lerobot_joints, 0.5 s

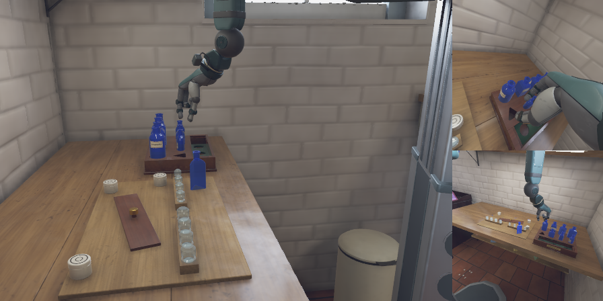R joints 16 69 111 -39 22, 548 -111 966, 14 20 -97, 83 -55 1, 18, tips 15 24 125, 15 69 126, 7 44 74. Torso joints 947. Camera 145 840 1159, 28 -92 -28, -96 -29 0
{"j1.pos": 15.8, "j2.pos": 68.9, "j3.pos": 110.6, "j4.pos": -39.1, "j5.pos": 22.2, "grip.pos": 18, "thumb_x.pos": 14.7, "thumb_y.pos": 23.8, "thumb_z.pos": 124.7, "index_x.pos": 15.1, "index_y.pos": 69.4, "index_z.pos": 125.5, "middle_x.pos": 6.6, "middle_y.pos": 43.6, "middle_z.pos": 74.2, "t1.pos": 946.9}

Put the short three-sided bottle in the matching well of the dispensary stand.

{"j1.pos": 8.2, "j2.pos": 67.3, "j3.pos": 117.8, "j4.pos": -42.6, "j5.pos": 7.1, "grip.pos": 18, "thumb_x.pos": 14.9, "thumb_y.pos": 23.9, "thumb_z.pos": 124.8, "index_x.pos": 14.5, "index_y.pos": 70.0, "index_z.pos": 125.9, "middle_x.pos": 6.6, "middle_y.pos": 43.7, "middle_z.pos": 74.3, "t1.pos": 946.9}
